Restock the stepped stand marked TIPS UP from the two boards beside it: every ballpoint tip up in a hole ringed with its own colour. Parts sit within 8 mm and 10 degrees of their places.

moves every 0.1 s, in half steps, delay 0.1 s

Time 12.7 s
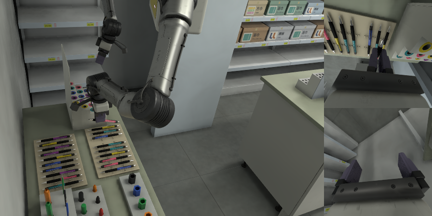C536 R443684596469595500499500400094e443599665 L460691488491600503462493592008e511628422

L453432581483498556500
L445432578480498554500
L439432578480498554500
L435436578478498554500
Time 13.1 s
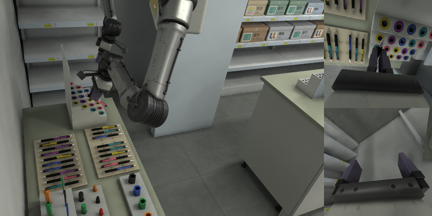C536 R444684596469595500499500400094e443599665 L448677505452587490464491593008e505639436

L431438577477498551500
L425442575475496550500
L420448571473496550500
L425456564472496545500
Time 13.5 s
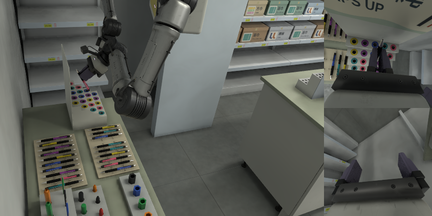C536 R443684596469595500499500400094e443599665 L435666520427564476464494593008e495645451

L433464554475496540500
L449478541482496532500
L468494524488498521500
L484502513493500512500
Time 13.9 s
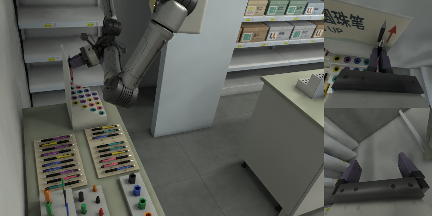C536 R443684596469595501499500400094e443599665 L421659531414536465462500593008e482646468

L494502504
L498500499
hold
hold
L500510500
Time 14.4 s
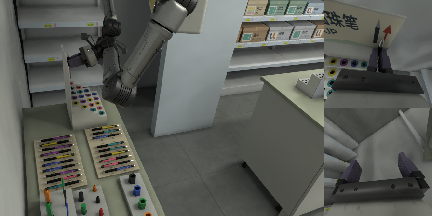C536 R443684596469595500499500400094e443599665 L420659531413534465463500593008e481646469

L500522500499498497500
L500532500
L500538500500500500500
L500542500
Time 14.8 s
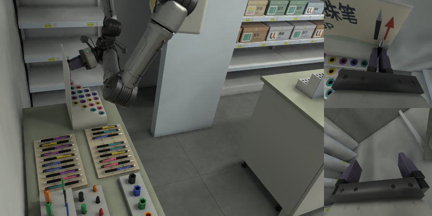C536 R443684596469595500499500400094e443599665 L420664531413535464462500592008e483647469

L503544499
L502538501
L500528500
L500514500
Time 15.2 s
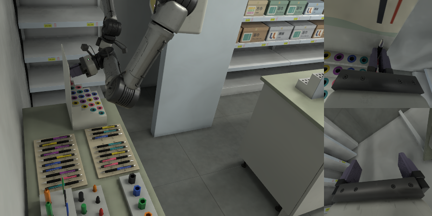C536 R444684596469595500499500400094e443599665 L421672531413534464462500592008e485648470

L500504500
hold
hold
L500500500500500500510
L500500500500500500509
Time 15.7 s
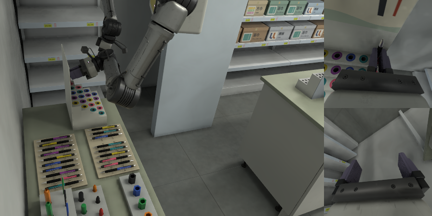C536 R443684596469595500499500400094e443599665 L420674531413534464462500592008e485649470

hold
hold
L509500503
L524500509501500498500
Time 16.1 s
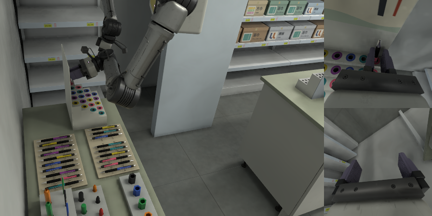C536 R443684596469595500499500400094e443599665 L421674531413534464462500592017e485649470

L538504506505500493500
L548510492509502486500
L555518472514506473500
L562526448521508461500
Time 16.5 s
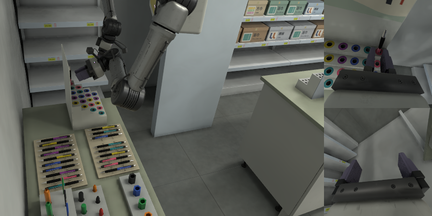C536 R443684596469595500499500400094e443599665 L431676530417546469464498593017e492650466

L566532433524508452500
L569534423527506446500e546470400
L571534420525504443500
L568532416526502441500
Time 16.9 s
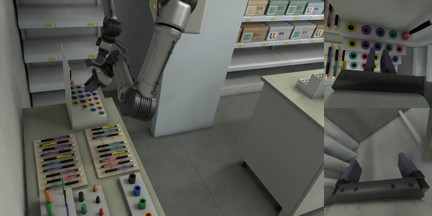C536 R444684596469595500499500400094e443599665 L444682516437575482467494594017e500647450

L563534417525500439500
L559536417522500436500
L549542420521500433500
L536550426521500431500
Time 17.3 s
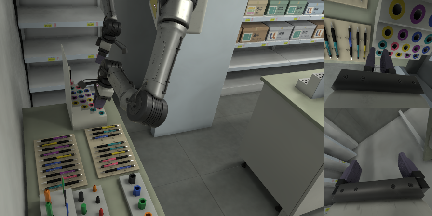C536 R444684596469595500499500400094e443599665 L458690498477597498464494593017e507635431

L520554439518500434500
L509556454516500440500
L502552471513500454500
L502542484507500470500
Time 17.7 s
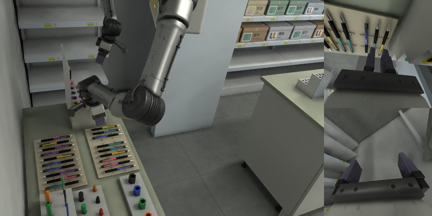C536 R443684596469595500499500400094e443599665 L461703486526596512462499593017e502629426

L503528493503500486500
L501512498
hold
hold
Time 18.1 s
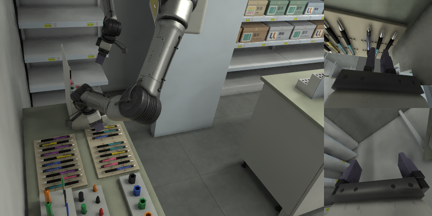C536 R444684596469595500499500400094e443599665 L462706485532594513462500593017e501630427

L500516500
L500532500498498499500
L502532501
L500524500
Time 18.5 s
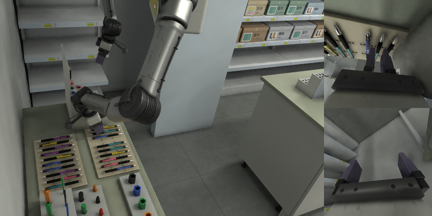C536 R444684596469595500499500400094e443599665 L462711485532594513462501592017e501632429

hold
L500504500
hold
hold
L500500500500500500483
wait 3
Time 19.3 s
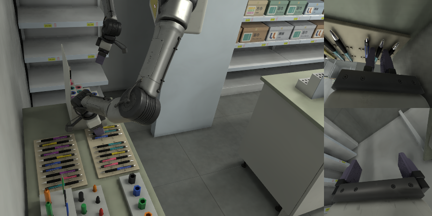C536 R443684596469595500499500400094e443599665 L462713485532594513462501592017e501633430

hold
hold
L500496500
L500482500
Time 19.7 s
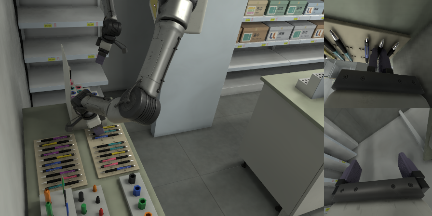C536 R443684596469595500499500400094e443599665 L462713485532594513462501592008e501633430

L500464500499500504500
L499446504499500515500
L498432510496500528500
L494424517491502546500
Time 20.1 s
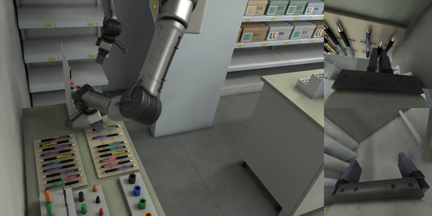C536 R443684596469595500499500400094e443599665 L461706485527595512462499592008e502630426

L488420527487502559500
L476418542484502565500
L461420552482502566500e509526521
L450422560480502565500
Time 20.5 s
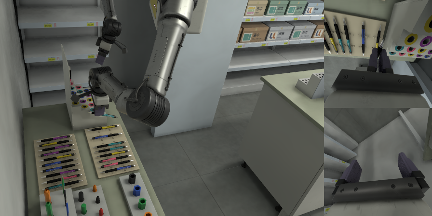C536 R444684596469595500499500400094e443599665 L459689491488599503465493593008e507627422

L442426564478504564500
L434430567477504562500
L430434568478504560500
L424440568478506558500
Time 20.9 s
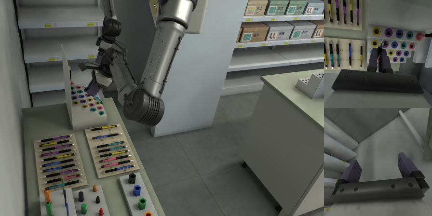C536 R444684596469595500499500400094e443599665 L445671506440579488471493596008e500638437

L422446565476506557500
L428456556479504552500
L439468548481504544500
L458484531488504532500
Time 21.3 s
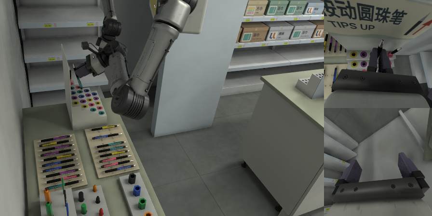C536 R443684596469595501499500400094e443599665 L431661518416550481476497597008e492642448

L474498518493504519500
hold
L497502501499500502500
hold
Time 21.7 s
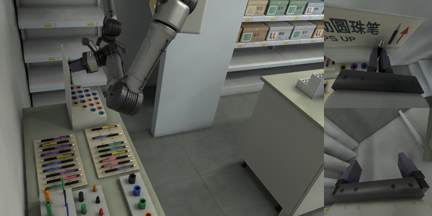C536 R443684596469595500499500400094e443599665 L424659522408534480479500598008e488643453

hold
L500510500
L498520499
L500530500
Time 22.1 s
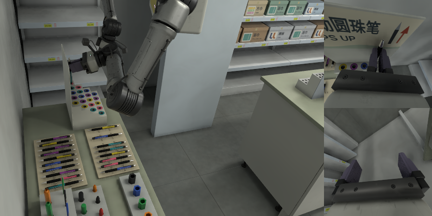C536 R443684596469595500499500400094e443599665 L424661522408534480479500598008e488643453

L500538500
L500544500
L500546500
L502538501
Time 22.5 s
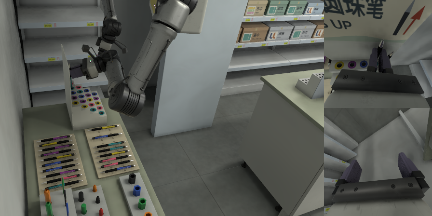C536 R443684596469595500499500400094e443599665 L424668522408534480479500598008e490644454

L500526500
L500514500
hold
hold
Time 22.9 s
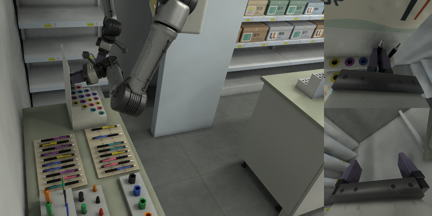C536 R443684596469595500499500400094e443599665 L424674522408534480479500598008e491646455

hold
L498500499500500500510
L498500499500500500509
L500500500
hold
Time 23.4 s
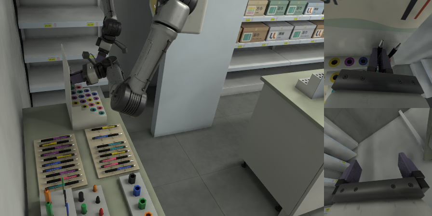C536 R443684596469595500499500400094e443599665 L424674522408535480479500598009e491646455

hold
hold
L508500501
L522500504502498501500
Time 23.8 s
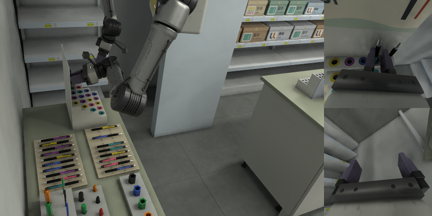C536 R443684596469595500499500400094e443599665 L424674522408534480479500598017e491646455

L536504501508492496500
L543508495519486494500
L542514484535474492500e537514499
L542520473549462488500
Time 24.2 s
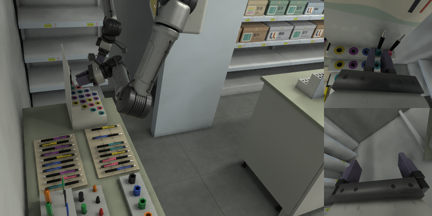C536 R444684596469595500499500400094e443599665 L433676521412541476468487594017e498648455

L543526465560454488500
L544528463566450490500
L544528461567448491500
L544528463567446493500
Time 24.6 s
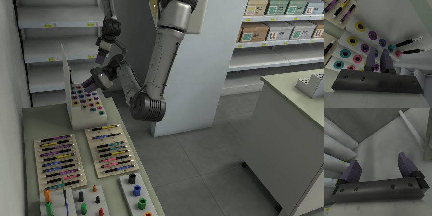C536 R443684596469595500499500400094e443599665 L442681513427561471436453561017e512651453

L546528464566444495500
L546528464563442496500
L545526466561440497500
L542526467560438499500e571492492
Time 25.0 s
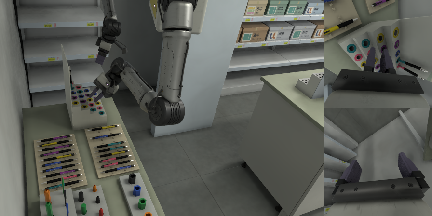C536 R444684596469595500499500400094e443599665 L451687506439575474421439510017e524651452

L542526467558434500500e570488496
L539524463553432501500e571488503
L539524463551430500500
L537524465549428501500
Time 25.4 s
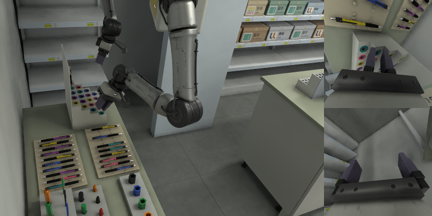C536 R443684596469595500499500400094e443599665 L460692499450585481432449447017e540649451

L535524464544426502500
L533526463540422500500
L531526462537422499500
L531526462537420499500
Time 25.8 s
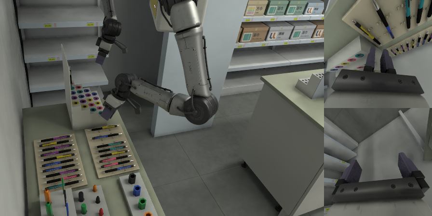C536 R444684596469595500499500400094e443599665 L467698491460590484476473407017e555647457

L528526466532424499500
L524528470527434502500
L517526478520450503500
L511524487513468500500
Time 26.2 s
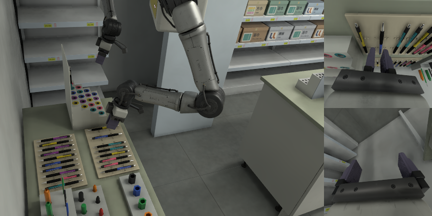C536 R443684596469595500499500400094e443599665 L473703484467594487527496404017e565647468

L505518493506482500500
L501508498
hold
hold
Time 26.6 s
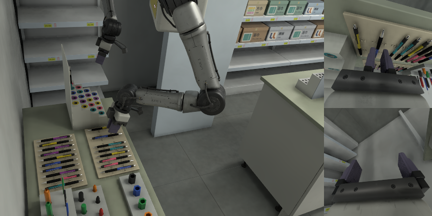C536 R444684596469595500499500400094e443599665 L474706483468594487538500408017e567647473

hold
L498516499
L498532499
L498532499
L500522500
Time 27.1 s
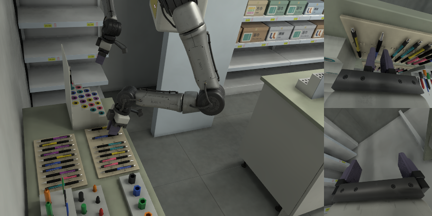C536 R443684596469595500499500400094e443599665 L474710482468594487538500407017e566647473

L500512500
hold
hold
hold
